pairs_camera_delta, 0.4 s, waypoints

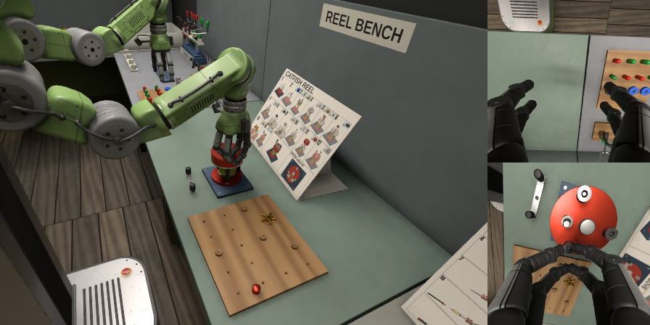R -32 -15 820, -6 82 57, 75 -34 57, 11, tips 17 -13 146, 18 14 146, -18 4 146, -18 -5 146. L -320 -355 1144, -5 82 57, -43 -54 72, 108, tips 18 62 147, 18 -62 146, -18 -62 147, -18 62 147. Base. Camera 588, 6 -82 -57

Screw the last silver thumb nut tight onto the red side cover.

R: position x=-6 y=+2 z=-3 rotation rx=-0.9 ry=+17.5 rz=+12.0 grip=-11 thumb thumb_x=+1 thumb_y=+28 thumb_z=-16 index index_x=+0 index_y=-37 index_z=-23 middle middle_x=+0 middle_y=-37 middle_z=-28 ring ring_x=+0 ring_y=+37 ring_z=-27 | L: position x=+1 y=+0 z=-1 thumb thumb_x=+1 thumb_y=+0 thumb_z=+0 index index_x=+0 index_y=+0 index_z=+1 middle middle_x=+0 middle_y=+0 middle_z=+0 ring ring_x=+0 ring_y=+1 ring_z=+0 | base forward=+0 left=+0 turn_left=+0.0
